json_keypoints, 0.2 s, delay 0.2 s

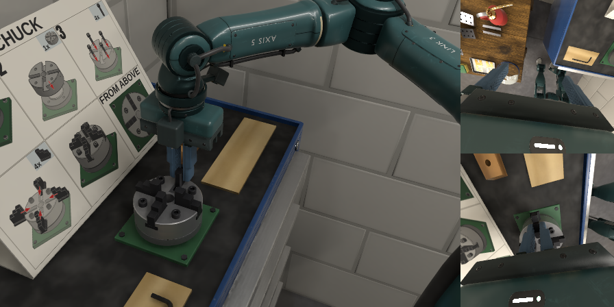R 497 -201 83, 0 0 -100, -100 -1 0, 12. L 435 259 285, 0 0 -100, 0 -100 0, 110. Base. Camera 245 275 552, 27 -73 -63, -92 -38 6
{"right": {"points": [496.3, -201.5, 203.3, 512.5, -200.9, 83.3, 480.9, -201.2, 83.2]}, "left": {"points": [435.3, 258.9, 405.2, 435.4, 194.0, 285.2, 435.3, 324.0, 285.3]}, "base": [0.0, 0.0, 0.000]}

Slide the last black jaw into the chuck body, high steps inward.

{"right": {"points": [495.8, -183.9, 203.2, 506.2, -183.3, 83.2, 486.2, -183.6, 83.1]}, "left": {"points": [435.0, 259.0, 405.5, 435.1, 194.0, 285.4, 435.1, 324.0, 285.5]}}
